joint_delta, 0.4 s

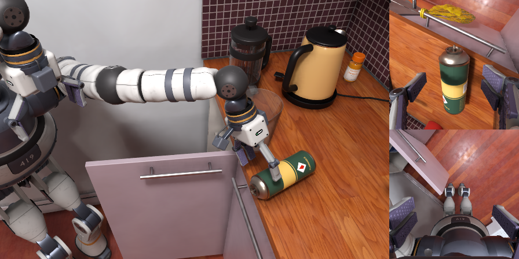R joints 161 4 96 76 -42 -107 83, 280 33 1106, 0 0 -100, 0 -100 0, 120. L joints 134 -12 -73 37 75 -77 44, 659 275 966, 42 5 -91, -84 39 -37, 92. Torso joints 384. Camera 779 -182 1537, -40 58 -71, 83 56 0

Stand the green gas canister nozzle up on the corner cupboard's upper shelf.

L436553508383487535556500
